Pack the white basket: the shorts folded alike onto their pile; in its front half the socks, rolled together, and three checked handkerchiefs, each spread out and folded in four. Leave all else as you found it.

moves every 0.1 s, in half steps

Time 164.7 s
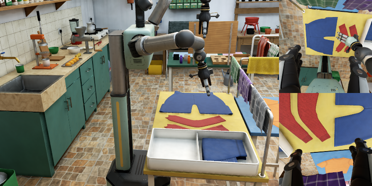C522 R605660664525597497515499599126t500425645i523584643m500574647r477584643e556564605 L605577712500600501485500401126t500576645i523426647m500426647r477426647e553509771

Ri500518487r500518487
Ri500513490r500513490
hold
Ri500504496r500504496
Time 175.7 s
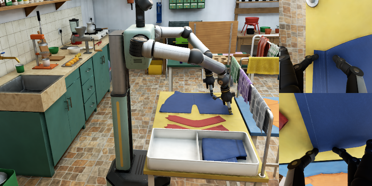C522 R651709683526596496515500599037t500472645i523603629m500526646r477603629e579600650 L640707765517598498485500401037t500529645i523399631m500474647r477399631e591590813

hold
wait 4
Rt500501500m500499500 Lt500499500i500498498m500502500r500498498
Rt500505500m500496500 Lt500495500m500505500
R496500498m500495500 Lm500506500
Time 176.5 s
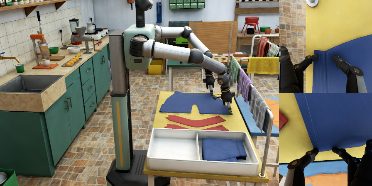C522 R651708683526597496515500599036t500472645i523603629m500526646r477603629e579600650 L640707765517598498485500401037t500528645i523400631m500474647r477400631e591590813

Rt500505500 L499500498t500495500m500506500
R497500497t500505500m500495500 L499502498t500495500m500506500
Rt500505500m500495500 Lt500495500m500506500
R499502498t500505500m500495500 Lt500495500m500505500
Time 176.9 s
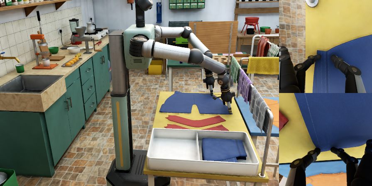C522 R651708683526596496515500599026t500478645i523603629m500521647r477603629e579600650 L640708765517598498485500401024t500523645i523400632m500481647r477400631e591591813

Rt500505500m500495500 Lt500495500m500505500
Rt500505500m500495500 Lt500494500m500506500
Rt500505500m500494500 Lt500494500
Rt500504500 Lt500493499m500506499
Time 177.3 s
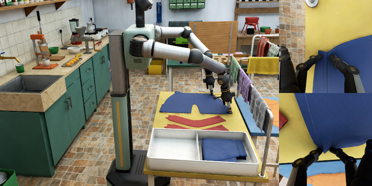C522 R651708683526596496515500599017t500483645i523603629m500518647r477603629e579600651 L640707764517598497485500401017t500520646i523400632m500485647r477400631e591590813

Rt500504500m500494499 Lt500499499m500507499
Rt500504500m500494499
R497500497t500504500m500494499 Lm500506500
Rt500504500m500494499 Lm500506499
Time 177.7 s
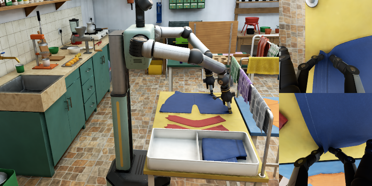C522 R651708683526597496515500599011t500487645i523603629m500515647r477603629e579600651 L640707765517598497485500401013t500521645i523400632m500490647r477400631e591591813

R497502497t500505500m500499499 Lm500506499
Rt500505500 Lm500507499
Rt500505498m500490496
Rt500516491i500495504m500470486r500495504 Lm500506500
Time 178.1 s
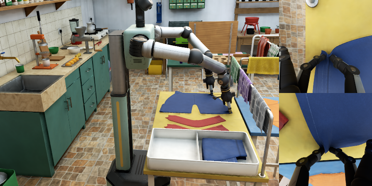C522 R651708683526596496515500599009t500489645i523602629m500517647r477603629e579600650 L640708764517598498485500401009t500521645i523400632m500495647r477400631e591591813

Rt500526483i500494505m500455472r500494505 Lm500506500
R496500498t500528481i500494505m500454466r500494505 Lt500487496i500499499m500517491r500499499
Rt500527482i500494505m500457468r500494505 Lt500474489i500501501m500533477r500502501
R499500498i500494505r500494505 Lt500465481i500505504m500542462r500505504
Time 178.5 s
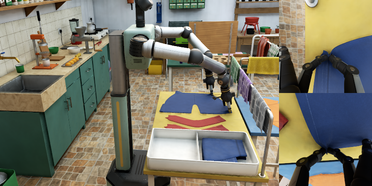C522 R651709683526597496515500599000t500493643i523595635m500511645r477595635e579600650 L640708764517598497485500401000t500517645i523401633m500500646r477403634e591591813

Ri500493505r500493505 Li500506505r500506505
R497500497i500493504r500493504 Li500507505r500505503
Ri500494504r500493504 Li500506504r500503502
Ri500493504r500493504 Li500505503r500502502
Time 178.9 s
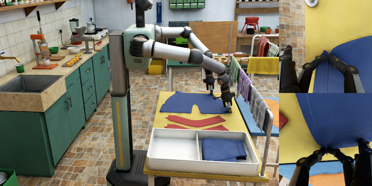C522 R651709683526597496515500599000t500493643i523588640m500511645r477587640e579600650 L640708764517598497485500401000t500517644i523409639m500500645r477409639e591591813

Ri500493504r500493504 Li500506504r500506503
R499502498i500495503r500493504 L498502501i500506504r500504502
Ri500495503 Li500506503r500501501
R497500497 Li500503501
